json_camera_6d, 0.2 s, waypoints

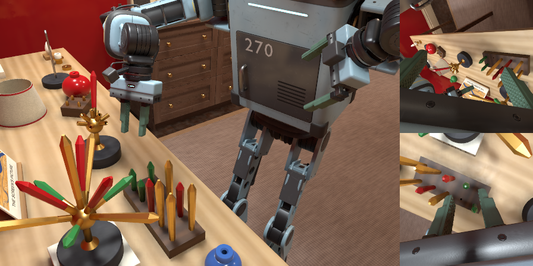R -159 -9 813, -12 96 27, -95 -19 27, 36. L 230 -109 707, -44 28 85, -7 94 -35, 110. Base. Camera 697, 2 -83 -55
{"right": {"position": [-0.159, -0.009, 0.813], "rotation": [-0.306, 0.220, -0.926, -0.945, -0.188, 0.267], "gripper": 0.036}, "left": {"position": [0.230, -0.109, 0.707], "rotation": [0.893, 0.213, 0.396, -0.069, 0.935, -0.346], "gripper": 0.110}, "base": [0.000, 0.000, 0.000]}

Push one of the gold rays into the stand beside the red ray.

{"right": {"position": [-0.125, 0.029, 0.791], "rotation": [-0.356, 0.244, -0.902, -0.926, -0.219, 0.306], "gripper": 0.036}, "left": {"position": [0.230, -0.108, 0.707], "rotation": [0.894, 0.211, 0.396, -0.069, 0.936, -0.344], "gripper": 0.110}, "base": [0.000, 0.000, 0.000]}
